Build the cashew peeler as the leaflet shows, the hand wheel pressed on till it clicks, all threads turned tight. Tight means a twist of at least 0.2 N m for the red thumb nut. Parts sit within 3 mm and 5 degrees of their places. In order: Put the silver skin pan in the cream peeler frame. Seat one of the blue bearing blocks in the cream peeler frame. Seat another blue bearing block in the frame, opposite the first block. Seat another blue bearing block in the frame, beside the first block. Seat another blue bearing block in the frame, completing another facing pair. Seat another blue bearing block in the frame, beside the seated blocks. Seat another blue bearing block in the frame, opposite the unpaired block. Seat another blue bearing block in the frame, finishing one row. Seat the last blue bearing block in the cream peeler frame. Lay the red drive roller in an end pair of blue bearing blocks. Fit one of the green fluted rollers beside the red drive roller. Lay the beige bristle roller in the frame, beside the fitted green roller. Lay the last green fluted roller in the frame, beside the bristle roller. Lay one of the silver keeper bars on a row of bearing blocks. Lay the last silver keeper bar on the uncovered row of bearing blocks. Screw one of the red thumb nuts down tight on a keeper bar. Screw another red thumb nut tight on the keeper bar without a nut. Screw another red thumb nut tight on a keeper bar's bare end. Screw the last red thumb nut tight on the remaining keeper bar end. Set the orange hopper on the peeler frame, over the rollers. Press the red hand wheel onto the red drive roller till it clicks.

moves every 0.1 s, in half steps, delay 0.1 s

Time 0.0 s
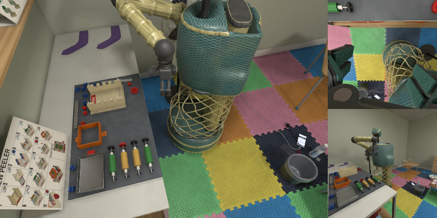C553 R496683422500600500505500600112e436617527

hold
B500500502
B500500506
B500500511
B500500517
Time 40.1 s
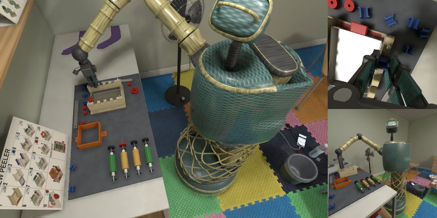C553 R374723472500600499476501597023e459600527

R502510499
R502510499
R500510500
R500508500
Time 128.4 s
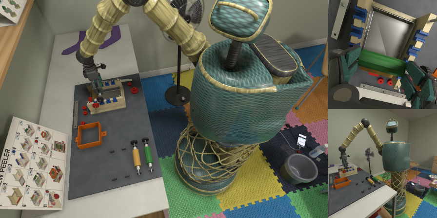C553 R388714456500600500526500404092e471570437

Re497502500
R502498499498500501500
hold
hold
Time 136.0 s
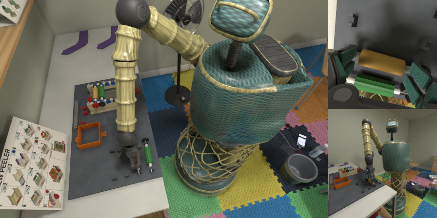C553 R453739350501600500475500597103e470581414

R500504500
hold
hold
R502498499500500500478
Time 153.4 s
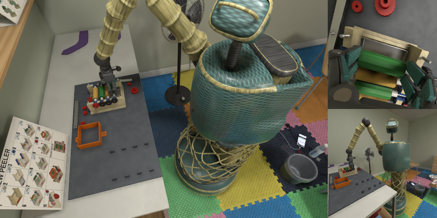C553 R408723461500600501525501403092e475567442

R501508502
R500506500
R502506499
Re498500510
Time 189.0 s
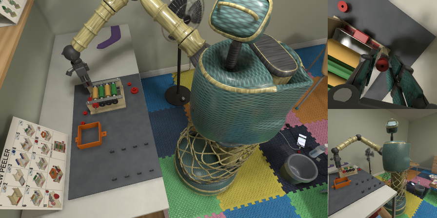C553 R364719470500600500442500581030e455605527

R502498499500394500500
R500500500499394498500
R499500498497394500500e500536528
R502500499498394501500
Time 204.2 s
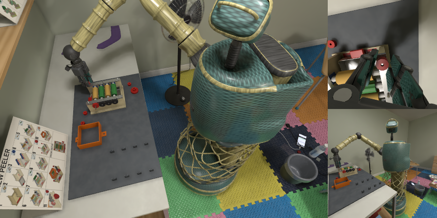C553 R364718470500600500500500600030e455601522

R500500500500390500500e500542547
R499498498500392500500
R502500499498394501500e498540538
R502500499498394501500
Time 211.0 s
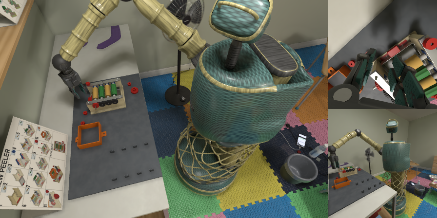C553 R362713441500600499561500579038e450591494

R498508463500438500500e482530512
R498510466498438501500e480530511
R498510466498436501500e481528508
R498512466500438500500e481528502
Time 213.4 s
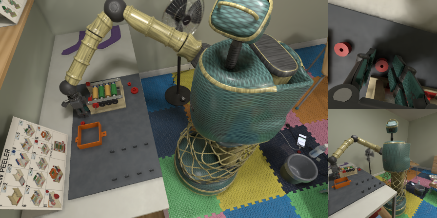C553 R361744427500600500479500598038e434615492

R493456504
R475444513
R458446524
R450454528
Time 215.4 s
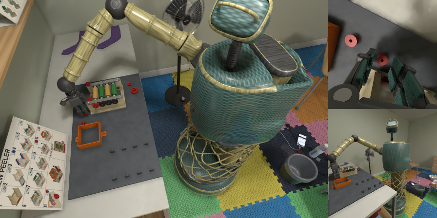C553 R361738427500600500463500593038e436613495

hold
hold
R500512497
R499526498
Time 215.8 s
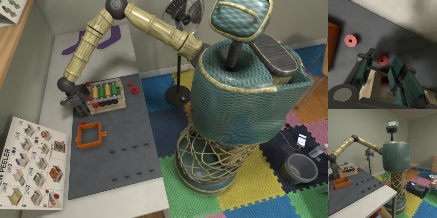C553 R361738427500600500463500593038e436614495

R500530500
R500524500
R502512499
hold
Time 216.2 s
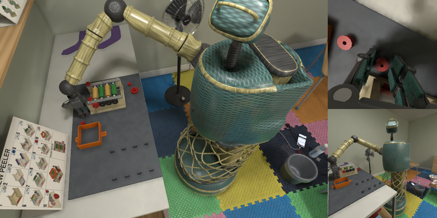C553 R361744427500600500463501593038e434616494

hold
hold
R500498500501500502474
hold
hold
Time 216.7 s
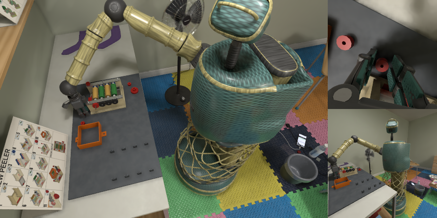C553 R361744427500600500463500593026e434616493

hold
R500486500
R502464499e509488514
R502436499500498500500
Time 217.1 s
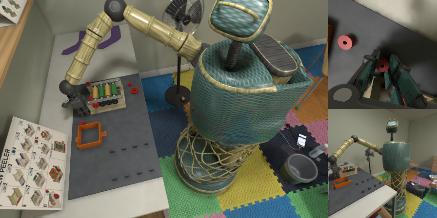C553 R361742427500600500463500593022e434615494

R500416500499496498500
R500412497500482497500
R503420495502456499500e520480525
R505426493500440500500e515490531
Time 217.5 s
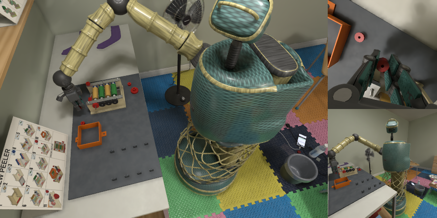C553 R362722427500600500447500585022e440608499

R508430491500436500500e514492530
R513432484500434500500
R518436478500434500500
R524440473500436500500
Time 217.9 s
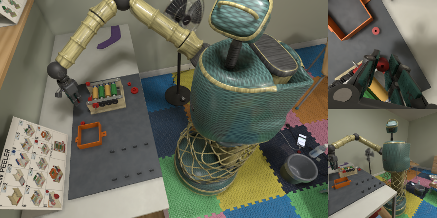C553 R364707424499600500413500549022e443605504

R533446471500436500500e509496514
R536448481499434498500
R535448502499434498500
R533458525499436498500
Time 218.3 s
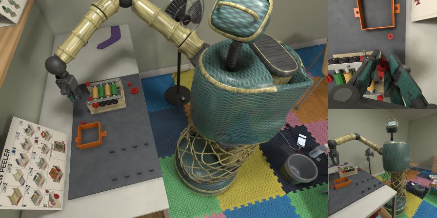C553 R372695420500600500400500501022e447604510

R529480541500436500500e519514557
R520510540500436500500e509530555
R513546528502436499500e495540538
R507564515502436499500e485544523
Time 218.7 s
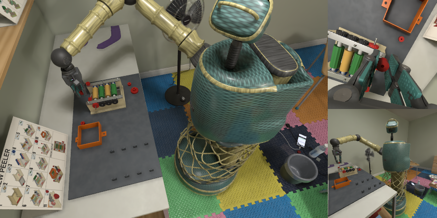C553 R376695428499600500409499459022e449607519

R505570506500436500500e481546515
R503562503498446501500
R501550502498462501500
R502532499500478500500
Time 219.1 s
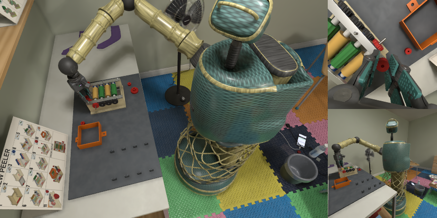C553 R377709430500600500435500424022e446616523

R502514499
hold
hold
hold
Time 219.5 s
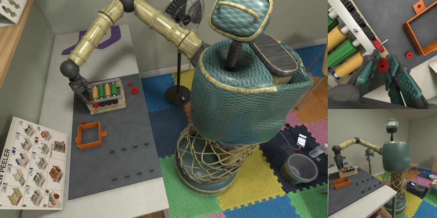C553 R377712430500600500440500420022e444618523

R497500500
R496502501
R494504505
R492506506
R491504505
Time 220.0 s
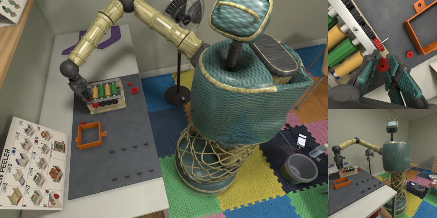C553 R376713430500600500440500420022e444619523

R493504504
R493504504
R494504505
R497506503
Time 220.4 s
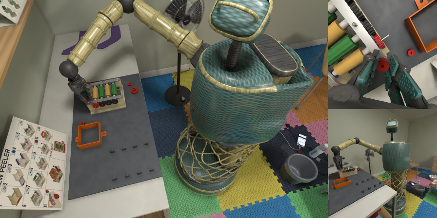C553 R374714431500600500439500420022e444620523

R500508500
R502508499
R502508499
R502510499
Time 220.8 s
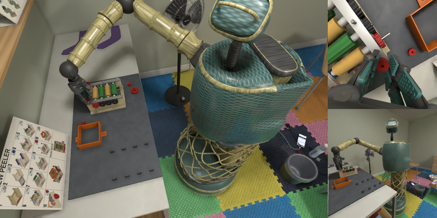C553 R374716432500600500439500420022e443620523

R500510500e495514504
R500506500e498510504
R500506500
R502504499
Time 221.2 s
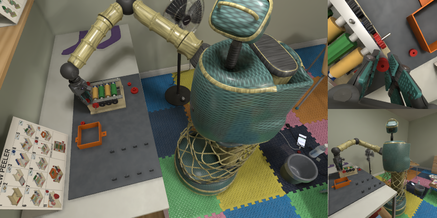C553 R373718432500600500439500420022e443622523

R500506500
hold
hold
R500502500500544500500
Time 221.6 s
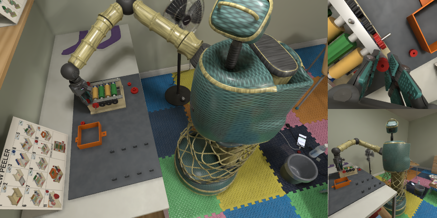C553 R374719432500600500440500420022e443622523

R500502500500586500500e503478487
R499502498502602499500
R499502498502606499500e503472479
R499502498502608499500
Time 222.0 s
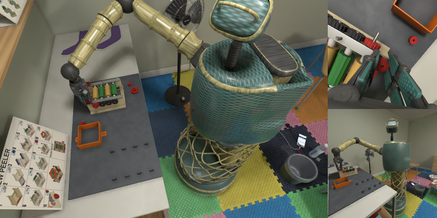C553 R374719432500600500408500461022e443618520

R499502498502608499500e505466475
R499502498502606499500
R499502498502606499500e506464469
R500502497502608499500
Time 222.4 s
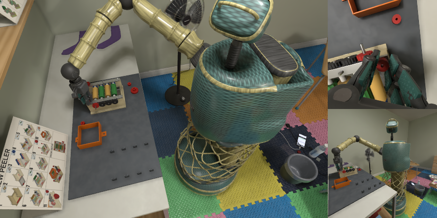C553 R374719432500600500413500549022e445608514

R500502497502610499500e508462462
R500502497502612499500
R499502498502612499500e510458453
R500502497502612499500
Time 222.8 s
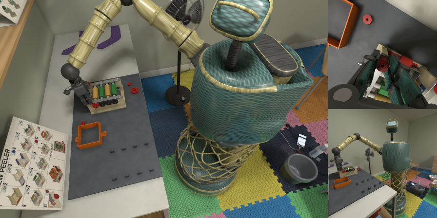C553 R374719432500600500479500598022e448599505

R500502497502614499500e511456444
R500500497502616499500
R500500497502618499500e513458430
R500500497502618499500
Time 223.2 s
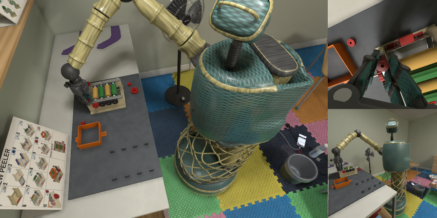C553 R374719432500600500562501579022e451590491

R500500497502618499500e515464420
R500500497502618499500
R500500497502616499500e514470413
R500500497500610497500
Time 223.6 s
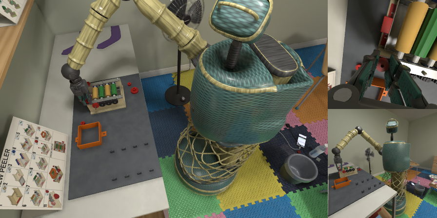C553 R374719432499600499599501512022e454583478

R500500497500572497500
R500500497502526499500
hold
hold
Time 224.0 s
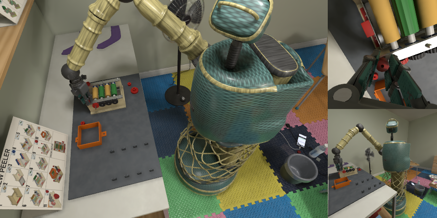C553 R374719432499600500591501458022e456580466

R500500497502450499510e490514542
R500500497500400500508
R500500500499382498500
R501500502499380498500e480536589
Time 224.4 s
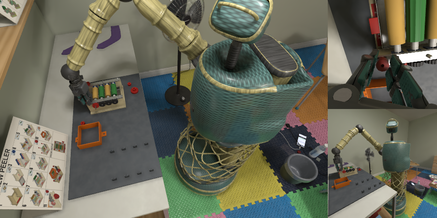C553 R374719431499600500600501493030e454582474

R500500497500380500500
R500500500498382501500e484542581
R500500500497384500500
R498500501499384498500e485548570
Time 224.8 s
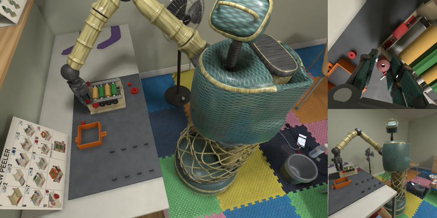C553 R374719431500600500558500582030e449593496

R500500500500384500500
R502500499498386501500e489546556
R502500499498388501500
R500500500500390500500e488544546
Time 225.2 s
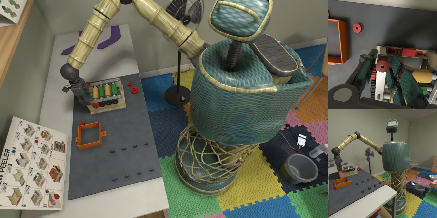C553 R374719432500600500484500599030e447600505

R502500499500392500500
R500500500500392500500e491542536
R500500500500392500500
R500500500497394500500
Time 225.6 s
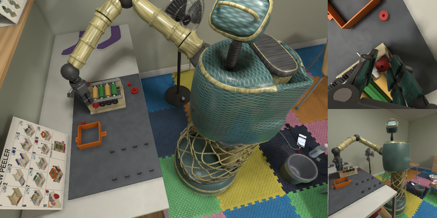C553 R374719432500600501416500554030e445610514

R502500499497394500500e493536526
R502500499500394500500
R500500500500394500500e494534521
R500500497498396501500
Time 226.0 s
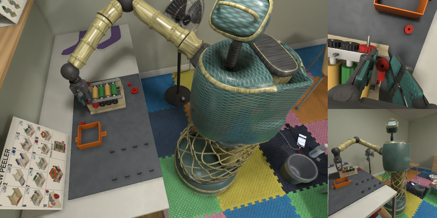C553 R374719432500600500406500466030e443619521

R502500499498402501500e497528518
R502500499500438500500
R500500500500478500500
hold
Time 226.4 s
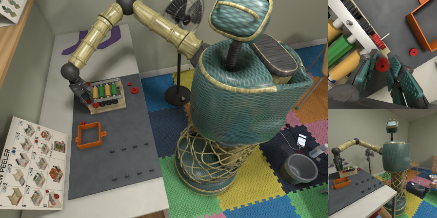C553 R374719432500600500439500420030e443623523

hold
R502500499500544500470
R502500499502588499500e503478487
R500498497502602499500
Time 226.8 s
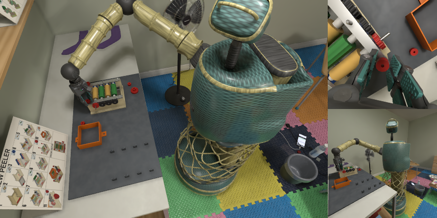C553 R374719432500600500423500436023e443620522

R499498498500602500500e506470482
R500498500501602502500e506470482
R500498500503604500500
R499498498502606499500e506464472
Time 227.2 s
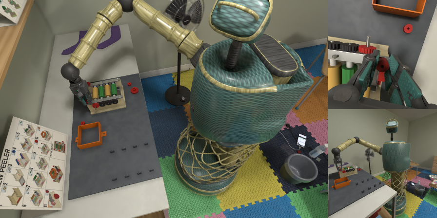C553 R374719432500600500400500499022e444616519

R500498497502608499500
R500498497502608499500e507462468
R500498497502606499500
R499498498502606499500e510462461
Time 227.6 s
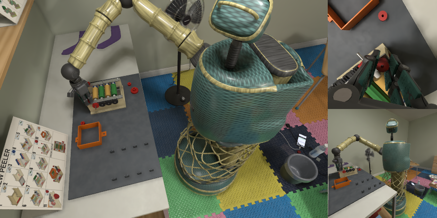C553 R374719432500600500431500572022e445607513

R499498498502608499500
R499498498502610499500e510458453
R500498497502614499500
R500496497502616499500e513454440
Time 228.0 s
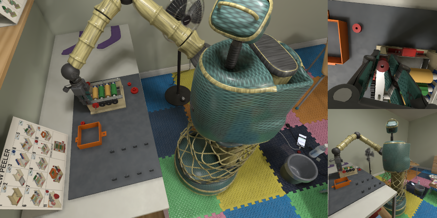C553 R374719432500600499517501599022e448596500

R500496497502616499500
R500496497502618499500e514458429
R500496497502618499500
R500496497503618497500e515464418
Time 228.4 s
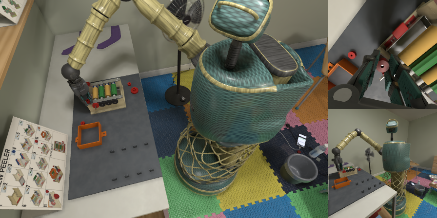C553 R374719432499600499582501558022e451589490

R500496497503616497500
R500496497502614499500e517472414
R499496498502582499500
R499496498502534499500
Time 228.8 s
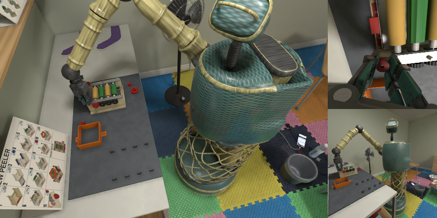C553 R374719432499600499596501473022e455581472

hold
hold
R500500500500500500500
hold
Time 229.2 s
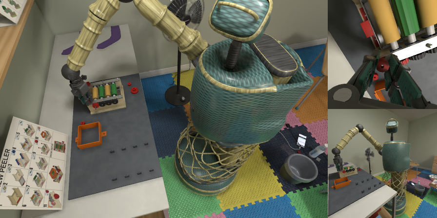C553 R374719432499600500591501458022e455581468

hold
hold
R500500500500500500500
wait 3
R500498500502448499510
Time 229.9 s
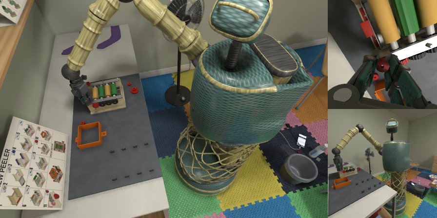C553 R374719432499600500590501457022e455581468

R502496499502398499508e486522574
R500496500499382498500
R500496500499382498500e481536588
R500496500499382498500
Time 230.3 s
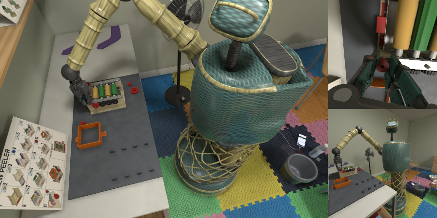C553 R374719432500600500599500516022e453584480

R500496500497382500500e484544581
R502496499497382500500
R502498499500384500500e485548567
R502502499500386500500
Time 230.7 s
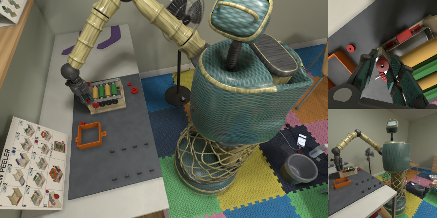C553 R374719432500600500548500588030e449593497

R500502500499388498500e488548554
R500500500499390498500
R500500500498392501500e489542543
R502500499498394501500
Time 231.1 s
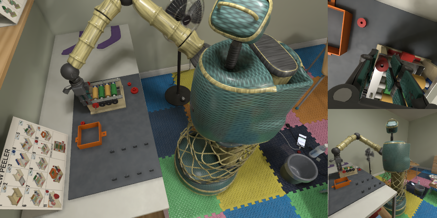C553 R373719432500600500465500594030e447603508

R502500499500394500500e491540533
R502500499500394500500
R500500500500394500500e493538529
R500500500498394501500
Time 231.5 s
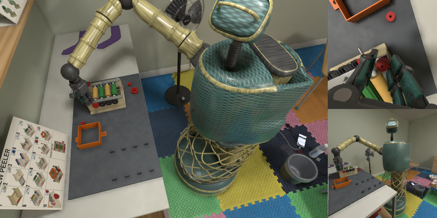C553 R374719432500600500404500529030e444614518

R500500500497396500500
R502500499500398500500e494532518
R500500497500398500500
R502500499500398500500e496530517
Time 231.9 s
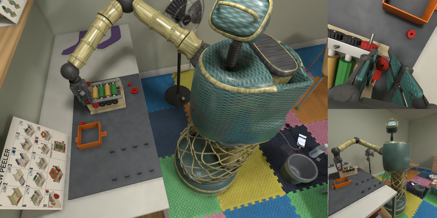C553 R374719432500600500408500461030e443619521

R500498500498428501500
R500500500500472500500
hold
R502500499500500500500
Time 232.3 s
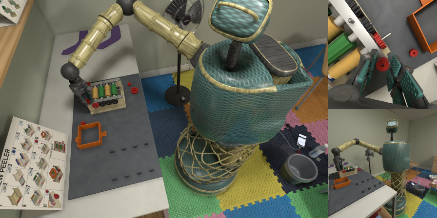C553 R373719432500600500440500420030e443623523

hold
R500500500500502500470
R500500497500532500500
R502498499500572500500e502482490
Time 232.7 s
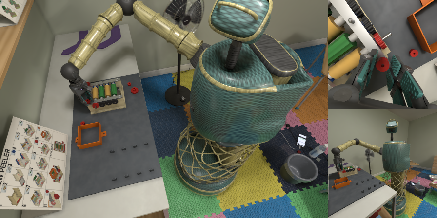C553 R373719432500600500439500420027e443623523

R502498499500596500500
R502498499502602499500e503472482
R500498497502602499500
R500498497500604500500e505468478
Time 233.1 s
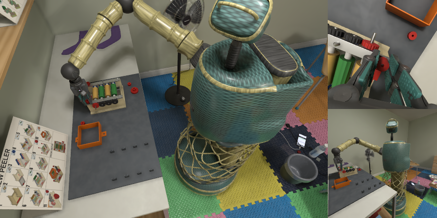C553 R374719432500600500404500473023e443618520

R500498497502606499500e505468475
R500498497502608499500
R500498497502608499500e507464471
R499498498502606499500
